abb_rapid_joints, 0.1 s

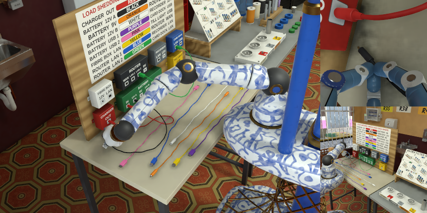R joints -28 76 53 64 74 -80 114, 596 415 28, 69 -24 -68, -65 22 -73, 0, tips 0 -7 147, 7 4 148, -8 5 147. Torso joints 557. Base. Camera -273 1089 975, 52 -61 -60, -80 -60 -8
MoveAbsJ [-27.9,76.1,53.3,63.8,73.9,-79.7,113.9], vmax, fine, tool0;
g_MoveTo 0.5;
Set_thumb [0.0,-7.3,147.4];
Set_index [6.9,4.3,147.9];
Set_middle [-7.9,4.9,147.0];
Set_torso [557.3];
Set_base [0.0,0.0,0.0];

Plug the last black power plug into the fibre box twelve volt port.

MoveAbsJ [-28.8,77.4,53.0,61.2,73.6,-79.0,112.9], vmax, fine, tool0;
g_MoveTo 0.3;
Set_thumb [0.0,-3.7,146.6];
Set_index [2.9,1.3,145.9];
Set_middle [-5.9,2.9,146.0];
Set_base [0.1,0.0,0.0];
